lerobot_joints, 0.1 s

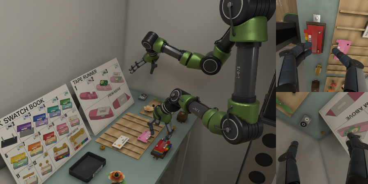R joints -2 15 88 -35 -103 -53, 616 -268 1032, 43 -4 -90, 53 82 22, 126, tips 0 -75 146, 12 74 147, -12 74 147. L joints -37 -23 106 -29 -53 -132, 332 82 898, 0 0 -100, 100 -1 0, 54, tips 0 36 145, 12 -35 147, -12 -35 147. Torso joints 816. Base. Camera -7 1119 1675, 37 -81 -46, -88 -46 9
{"right_j1.pos": -2.4, "right_j2.pos": 15.1, "right_j3.pos": 88.4, "right_j4.pos": -34.9, "right_j5.pos": -102.8, "right_j6.pos": -52.7, "right_grip.pos": 100, "right_thumb_x.pos": 0.0, "right_thumb_y.pos": -74.9, "right_thumb_z.pos": 145.6, "right_index_x.pos": 11.5, "right_index_y.pos": 73.7, "right_index_z.pos": 146.7, "right_middle_x.pos": -11.5, "right_middle_y.pos": 73.7, "right_middle_z.pos": 146.7, "left_j1.pos": -37.5, "left_j2.pos": -22.5, "left_j3.pos": 106.0, "left_j4.pos": -28.7, "left_j5.pos": -53.3, "left_j6.pos": -131.8, "left_grip.pos": 42, "left_thumb_x.pos": 0.0, "left_thumb_y.pos": 35.8, "left_thumb_z.pos": 145.5, "left_index_x.pos": 11.5, "left_index_y.pos": -34.9, "left_index_z.pos": 146.8, "left_middle_x.pos": -11.5, "left_middle_y.pos": -34.7, "left_middle_z.pos": 146.7, "t1.pos": 816.2, "forward.pos": 0.0, "left.pos": 0.0, "turn_left.pos": 0.0}

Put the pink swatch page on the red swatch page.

{"right_j1.pos": -2.4, "right_j2.pos": 15.1, "right_j3.pos": 88.3, "right_j4.pos": -34.9, "right_j5.pos": -102.8, "right_j6.pos": -52.7, "right_grip.pos": 100, "right_thumb_x.pos": 0.0, "right_thumb_y.pos": -74.8, "right_thumb_z.pos": 145.6, "right_index_x.pos": 11.5, "right_index_y.pos": 73.6, "right_index_z.pos": 146.8, "right_middle_x.pos": -11.5, "right_middle_y.pos": 73.6, "right_middle_z.pos": 146.8, "left_j1.pos": -33.8, "left_j2.pos": -14.4, "left_j3.pos": 99.9, "left_j4.pos": -24.7, "left_j5.pos": -52.5, "left_j6.pos": -139.1, "left_grip.pos": 43, "left_thumb_x.pos": 0.0, "left_thumb_y.pos": 36.0, "left_thumb_z.pos": 145.5, "left_index_x.pos": 11.5, "left_index_y.pos": -35.5, "left_index_z.pos": 146.8, "left_middle_x.pos": -11.5, "left_middle_y.pos": -34.5, "left_middle_z.pos": 146.8, "t1.pos": 816.2, "forward.pos": -0.1, "left.pos": 0.2, "turn_left.pos": 0.0}
